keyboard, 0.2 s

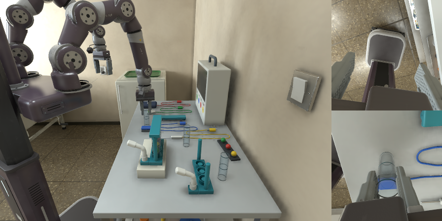R -111 396 899, 0 100 0, 99 0 11, 29. L -376 214 1096, 0 100 0, 86 0 -52, 94. Base. Camera 482, -1 40 92, 100 1 0

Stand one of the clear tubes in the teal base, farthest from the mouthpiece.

R> d4 r38 s3 x4
